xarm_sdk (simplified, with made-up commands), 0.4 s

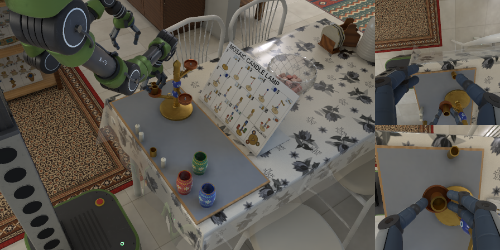R 497 132 893, 12 16 -98, 99 8 13, 34, tips 0 -26 146, 12 25 146, -12 25 147. L 484 358 988, 0 0 -100, 98 -19 0, 66, tips 0 42 146, 12 -41 146, -12 -41 147. Base. Camera -51 -923 1892, 40 57 -72, 84 -54 3
right.set_servo_cartesian([497.3, 131.7, 893.3, 172.4, -8.6, 95.7])
right.set_gripper_position(227)
right.move_thumb(0.0, -25.8, 145.5)
right.move_index(11.5, 25.1, 146.1)
right.move_middle(-11.5, 24.7, 146.5)
left.set_servo_cartesian([483.5, 357.7, 988.1, 179.8, 0.0, 79.2])
left.set_gripper_position(443)
left.move_thumb(0.0, 42.0, 145.8)
left.move_index(11.5, -41.0, 146.4)
left.move_middle(-11.5, -40.6, 146.6)
base.move(0.0, 0.0, 0.0)

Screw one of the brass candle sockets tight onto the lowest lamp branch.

right.set_servo_cartesian([498.9, 130.6, 893.2, 172.7, -8.0, 154.3])
right.move_thumb(0.0, -26.3, 145.5)
right.move_index(11.5, 25.9, 146.7)
right.move_middle(-11.5, 24.8, 146.5)
left.set_servo_cartesian([483.6, 357.6, 988.1, 179.8, 0.0, 79.2])
left.set_gripper_position(445)
left.move_thumb(0.0, 42.0, 145.9)
left.move_middle(-11.5, -41.0, 146.6)
base.move(0.0, -0.1, 0.0)
